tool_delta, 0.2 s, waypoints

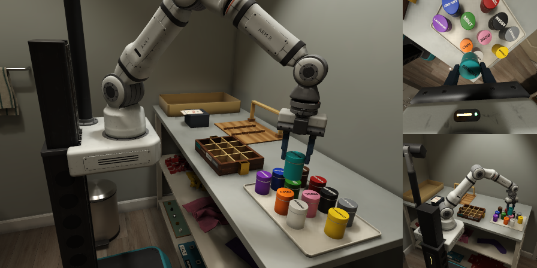R 261 298 640, 0 100 -1, 92 -1 -40, 48. Base. Camera 497, 1 36 93, 100 -4 0

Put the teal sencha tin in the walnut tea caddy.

R538454495500500500495
